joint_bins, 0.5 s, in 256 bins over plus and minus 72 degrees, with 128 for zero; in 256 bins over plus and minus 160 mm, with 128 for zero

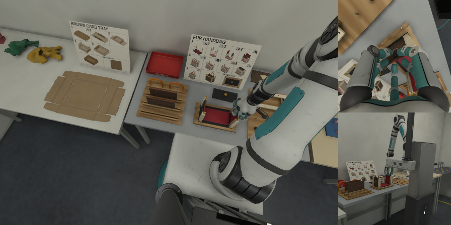R joints 16 33 130 0 15 -107, 431 -108 129, 2 -1 -100, -1 100 -1, 32, tips 0 -23 147, 23 -7 147, 14 19 146, -15 20 147, -23 -7 146. Torso joints 874. Base. Camera 0 200 938, 38 9 -92, 24 -97 0

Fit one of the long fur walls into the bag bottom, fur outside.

121 111 133 128 141 144 70 128 124 128 132 126 128 130 131 128 126 131 128 124 127 128 128 128 128 128
